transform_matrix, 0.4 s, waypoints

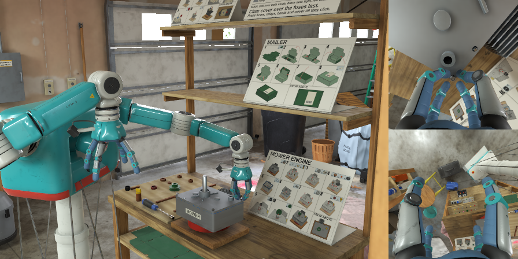R 388 -326 443, 0 1 -100, 0 100 1, 126, tips 0 -73 123, 72 0 123, 0 72 123, -72 0 123. L 607 268 161, 1 1 -100, -74 67 0, 21, tips 0 17 123, 16 0 123, 0 -17 124, -17 0 124. Base. Camera 906 -1187 751, -31 93 -21, 95 32 -2
right matrix: -1.000 0.001 0.004 0.388 0.001 1.000 0.007 -0.326 -0.004 0.007 -1.000 0.443; gripper: 0.126; thumb: 0.000 -0.073 0.123; index: 0.072 0.000 0.123; middle: 0.000 0.072 0.123; ring: -0.072 0.000 0.123
left matrix: -0.669 -0.744 0.005 0.607 -0.744 0.669 0.010 0.268 -0.011 0.003 -1.000 0.161; gripper: 0.021; thumb: 0.000 0.017 0.123; index: 0.016 0.000 0.123; middle: 0.000 -0.017 0.124; ring: -0.017 0.000 0.124
base: 0.000 0.000 0.000

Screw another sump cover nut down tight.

right matrix: -1.000 0.001 -0.001 0.388 0.001 1.000 0.001 -0.325 0.001 0.001 -1.000 0.444
left matrix: 0.180 -0.984 0.000 0.607 -0.984 -0.180 0.005 0.267 -0.004 -0.001 -1.000 0.161; index: 0.017 0.000 0.123; middle: 0.000 -0.017 0.123
base: 0.000 0.000 -0.001
